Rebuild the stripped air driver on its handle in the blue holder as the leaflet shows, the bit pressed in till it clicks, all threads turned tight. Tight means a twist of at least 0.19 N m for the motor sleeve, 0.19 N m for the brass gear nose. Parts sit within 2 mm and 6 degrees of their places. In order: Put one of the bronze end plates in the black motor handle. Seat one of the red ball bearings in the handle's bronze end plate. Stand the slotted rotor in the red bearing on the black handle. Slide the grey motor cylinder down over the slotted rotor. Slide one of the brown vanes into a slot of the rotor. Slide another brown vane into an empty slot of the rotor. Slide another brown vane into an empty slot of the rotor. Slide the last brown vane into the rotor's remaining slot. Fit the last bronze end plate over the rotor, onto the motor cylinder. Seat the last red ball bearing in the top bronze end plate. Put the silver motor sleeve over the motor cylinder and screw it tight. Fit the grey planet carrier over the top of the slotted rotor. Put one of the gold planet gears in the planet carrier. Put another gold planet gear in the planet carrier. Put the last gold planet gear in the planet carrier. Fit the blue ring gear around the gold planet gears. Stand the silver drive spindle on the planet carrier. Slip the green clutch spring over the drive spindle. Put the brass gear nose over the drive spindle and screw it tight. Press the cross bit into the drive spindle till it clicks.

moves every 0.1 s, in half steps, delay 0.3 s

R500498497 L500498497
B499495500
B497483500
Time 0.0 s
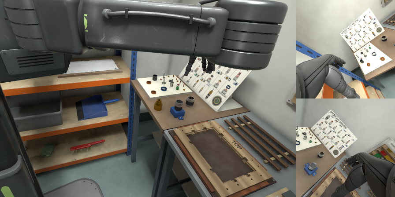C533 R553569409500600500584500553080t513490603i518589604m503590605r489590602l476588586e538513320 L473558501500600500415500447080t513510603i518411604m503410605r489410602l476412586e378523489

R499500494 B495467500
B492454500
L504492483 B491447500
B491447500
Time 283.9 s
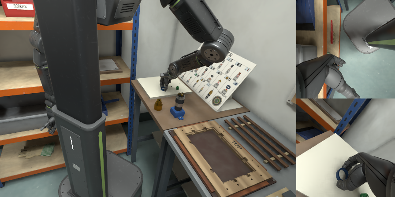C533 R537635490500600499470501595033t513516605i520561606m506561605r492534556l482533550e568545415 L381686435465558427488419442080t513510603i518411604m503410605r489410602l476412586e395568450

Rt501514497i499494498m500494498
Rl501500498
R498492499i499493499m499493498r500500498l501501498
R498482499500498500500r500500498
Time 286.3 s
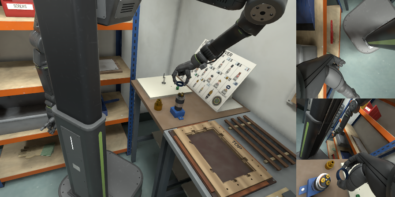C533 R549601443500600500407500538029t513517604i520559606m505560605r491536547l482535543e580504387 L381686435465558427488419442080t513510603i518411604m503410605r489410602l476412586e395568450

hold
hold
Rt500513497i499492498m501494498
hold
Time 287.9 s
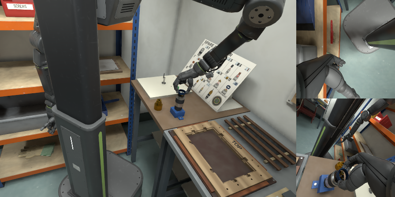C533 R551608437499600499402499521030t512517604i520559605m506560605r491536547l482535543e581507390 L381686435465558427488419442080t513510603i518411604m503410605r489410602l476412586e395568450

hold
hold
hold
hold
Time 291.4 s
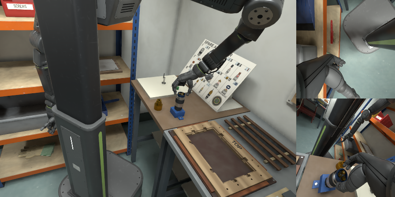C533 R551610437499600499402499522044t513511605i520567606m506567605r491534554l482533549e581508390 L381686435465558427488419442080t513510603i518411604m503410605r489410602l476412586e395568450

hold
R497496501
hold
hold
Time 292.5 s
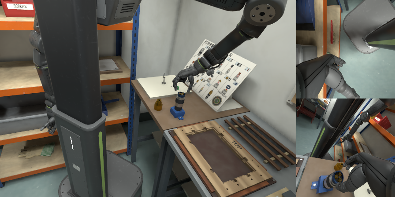C533 R551605437499600499402499522045t513510605i520570606m506565604r491534556l482533550e580505388 L381686435465558427488419442080t513510603i518411604m503410605r489410602l476412586e395568450

Ri498503499
Rm500499496
hold
hold
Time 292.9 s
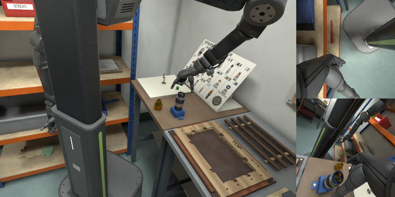C533 R551605437499600499402499522059t513491604i514588604m505537567r491534556l482533550e580505388 L381686435465558427488419442080t513510603i518411604m503410605r489410602l476412586e395568450

R497488516t500505501i500489502
R494476534t500510501i500483502
R488474563t500513501i500485501
R485480588t500512500i500489500
R480492611t500511500i500489500e521522586
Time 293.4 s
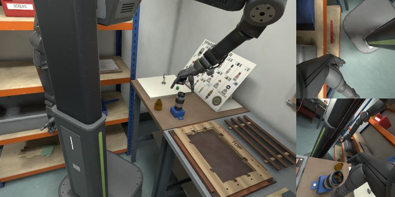C533 R551604437499600499402499522058t513491604i513587604m505536563r491534556l482533550e580505388 L381686435465558427488419442080t513510603i518411604m503410605r489410602l476412586e395568450

R477500625t500512500i500489500e520526609
R476508635t500511500i500490500
R475514637t500510500
R474520634t500499500
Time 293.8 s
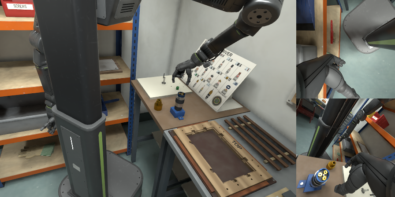C533 R549601450499600499402499521033t513506605i513568606m505536563r491534556l482533550e582508395 L381686435465558427488420442080t513510603i518411604m503410605r489410602l476412586e395568450

R474526634503500499500t500504499i500492498m500500499r500500499l500500499
R475534633t500503500i500499500m500501500r500499500l500499500
R475540631t500503500i500498500e462546620
R476548622t500507499i500495499m500500499r500500499l500500499e453548615
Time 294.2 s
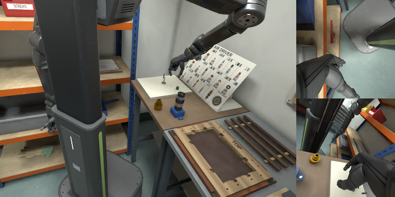C533 R545603473499600498402499521018t513517605i513559606m505536563r491534556l482533550e584513416 L381686435465558427488419442080t513510603i518411604m503410605r489410602l476412586e395568450

R479554613t500501500i500501500m500499500r500501500l500501500
R481560593503500497500t500501500
R486560571m500500501r500500501l500500501
R491556543
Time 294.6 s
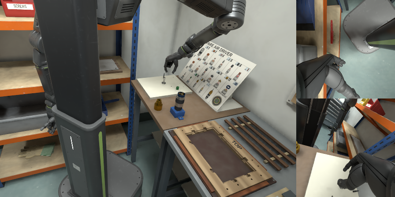C533 R542609492499600499402499521014t513519605i513556605m505537562r491533555l482532550e578521437 L381686435465558427488419442080t513510603i518411604m503410605r489410602l476412586e395568450

R495548523
R497532510
hold
hold
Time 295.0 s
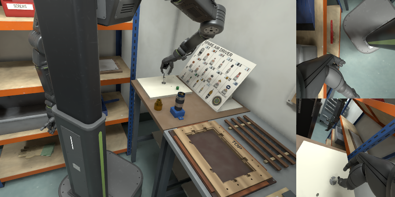C533 R539619508499600499402500521012t513521604i513557605m505536562r491534556l482533550e568530450 L381686435465558427488419442080t513510603i518411604m503410605r489410602l476412586e395568449

hold
hold
hold
hold
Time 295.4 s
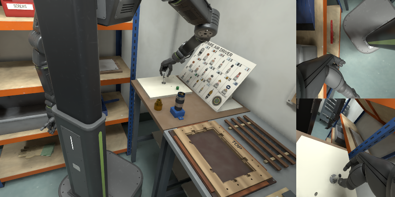C533 R539624510500600500402500521013t513521604i513557605m505536563r491534556l482533550e565534452 L381686435465558427488419442080t513510603i518411604m503410605r489410602l476412586e395568449

R501498496
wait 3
R499508497
R499516496
R499520496
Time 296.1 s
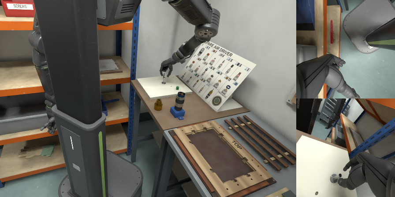C533 R539624510500600500402500521013t513521604i513557605m505536563r491534556l482533550e565534451 L381686435465558427488419442080t513510603i518411604m503410605r489410602l476412586e395568449

R499520497
R499518497
R499514497
R498508499
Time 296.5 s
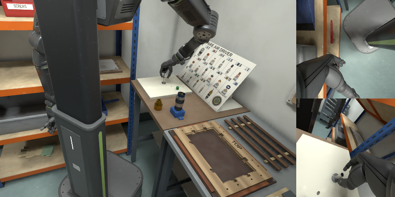C533 R539626510500600500402500521013t513521604i513557605m505536563r491534556l482533550e564535451 L381686435465558427488419442080t513510603i518411604m503410605r489410602l476412586e395568449

hold
hold
hold
Rt500503500i500498500
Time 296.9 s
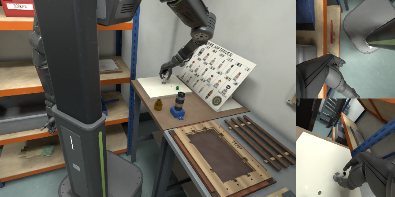C533 R539629510500600500402500521013t513521604i513557605m505536563r491534556l482533550e562537452 L381686435465558427488419442080t513510603i518411604m503410605r489410602l476412586e395568449

Rt500505500i500496500
Rt500505500i500496500
Rt500504500i500496500
Rt500504500i500495500
Rt500504500i500495500
Rt500504500i500495500
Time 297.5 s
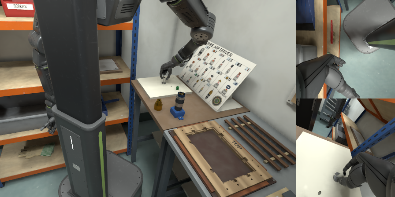C533 R539629510500600500402500521008t513525604i513554605m505536563r491534556l482533550e562537452 L381686435465558427488419442080t513510603i518411604m503410605r489410602l476412586e395568449

Rt500504500i500497500
Rt500503499i501496499
Rt501508497i502491496m500500498r500500498l501500498
R499498497t501511496i502488495m500500497
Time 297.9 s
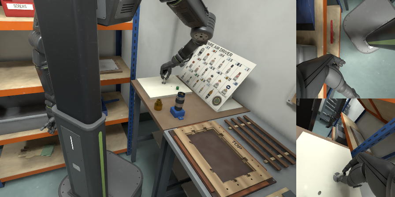C533 R539629510500600500402500521002t513529605i513550606m505536563r491534556l482533550e562537452 L381686435465558427488419442080t513510603i518411604m503410605r489410602l476412586e395568449

R499488497t501512496r500500497
R499474496500496500500t501512496m500500497l501500498
R501456490500490500500r500500498e527466494
R503440478500484500500m500500497r500500498l500500498e538454487
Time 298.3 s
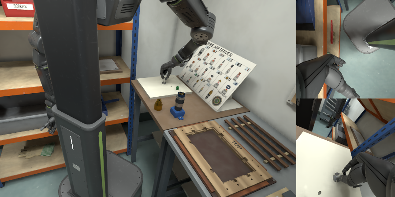C533 R539629510500600500402500521000t513530604i514548605m505537560r491534554l482533549e562537452 L381686435465558427488419442080t513510603i518411604m503410605r489410602l476412586e395568449

R507426458499476502500e550442470
R510418434499472502500m500500497r500500498l500500498e559438454
R516416411499468502500e562434436
R517420392499466502500m500500498r500500498l500501498e560434424
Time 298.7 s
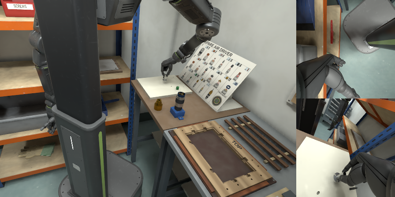C533 R539622508501600500401501515000t513530604i513548605m505537557r492534552l482533546e566533451 L381686435465558427488419442080t513510603i518411604m503410605r489410602l476412586e395568450

R519428380499466502500m500500498r500501498
R520436372497468503500
R521444368497472503500
R521452366497474501500m500501499r500501499l500501499
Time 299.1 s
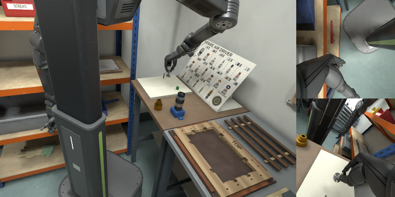C533 R542608493500600501400500497000t513530604i513548605m505537555r492534549l482534544e576522441 L381686435465558427488419442080t513510603i518411604m503410605r489410602l476412586e395568450

R523458362497476501500
R521466360497478501500
R521474362497480501500e502464389
R519482368497484501500t502512496r500501499
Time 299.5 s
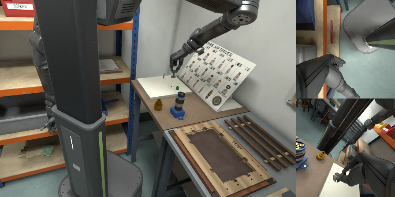C533 R546599472499600501402500481000t513530604i513548605m505537553r492535548l482534543e583513423 L381686435465558427488419442080t513510603i518411604m503410605r489410602l476412586e395568450

R518492384497486501500
R514504402497490501500
R510518430497492501500
R505526458
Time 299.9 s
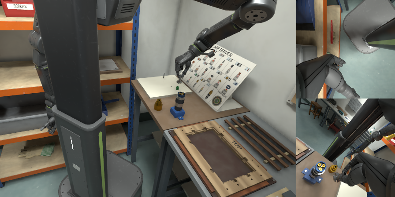C533 R549595451499600501404499471000t513530604i513548605m505538553r492535547l482535543e584507404 L381686435465558427488419442080t513510603i518411604m503410605r489410602l476412586e395568450

R502522480
hold
hold
R497500501
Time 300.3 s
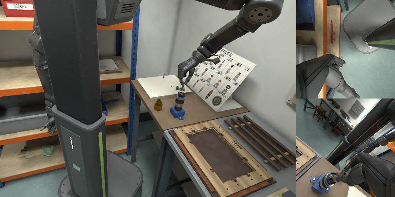C533 R551597438498600500406498466000t513530604i513548605m505538553r492536547l482535543e582505394 L381686435465558427488419442080t513510603i518411604m503410605r489410602l476412586e395568450

hold
hold
hold
hold
R497498501
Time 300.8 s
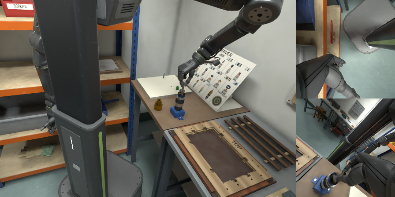C533 R551599437498600500406498466000t513530604i513548605m505538553r492536547l482535543e582506395 L381686435465558427488419442080t513510603i518411604m503410605r489410602l476412586e395568450

R497498503
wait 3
R498500499
hold
hold
